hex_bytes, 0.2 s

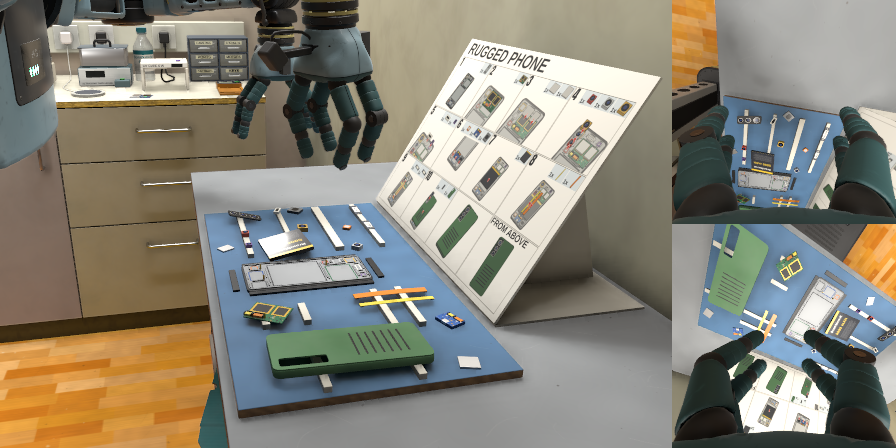R 2 179 699, 5 100 5, -68 0 73, 40, tips 19 -28 131, 19 28 131, -19 28 131, -19 -28 131. L -95 234 1053, 0 100 0, 91 0 41, 112, tips 19 66 131, 19 -66 131, -19 -66 131, -19 66 131. Base. Camera 384, 1 36 93, 100 -2 0

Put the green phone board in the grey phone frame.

91A8639EB7D97BE61FC108008507E680077C7DA80077C7DA8008847DA800800800800800800000800800800800800800800800800800800800800800800
